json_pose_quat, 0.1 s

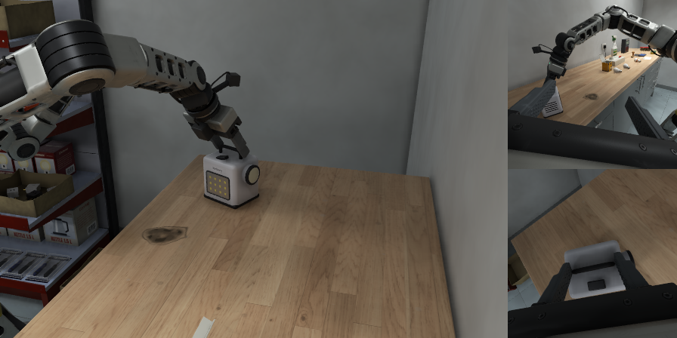R 607 -171 1035, 54 19 -82, 33 -94 0, 67. L 408 101 1149, -4 -100 -7, -95 6 -30, 110. Camera 145 -1065 1410, 46 79 -39, 86 -50 0
{"right": {"position": [0.607, -0.171, 1.035], "rotation": [0.052, -0.940, -0.161, -0.298], "gripper": 0.067}, "left": {"position": [0.408, 0.101, 1.149], "rotation": [0.415, 0.420, -0.599, 0.541], "gripper": 0.110}}

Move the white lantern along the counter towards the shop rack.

{"right": {"position": [0.607, -0.171, 1.034], "rotation": [0.049, -0.940, -0.162, -0.295], "gripper": 0.085}}
